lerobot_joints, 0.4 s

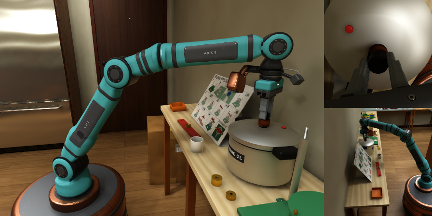R joints -28 30 54 0 95 -150, 843 412 219, 0 0 -100, -3 -100 0, 29. Camera 1087 -311 464, -69 66 -31, 69 72 -1
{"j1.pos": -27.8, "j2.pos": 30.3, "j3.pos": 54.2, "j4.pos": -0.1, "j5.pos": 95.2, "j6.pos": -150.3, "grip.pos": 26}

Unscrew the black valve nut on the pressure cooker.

{"j1.pos": -27.8, "j2.pos": 30.3, "j3.pos": 54.3, "j4.pos": -0.1, "j5.pos": 95.2, "j6.pos": -167.8, "grip.pos": 13}
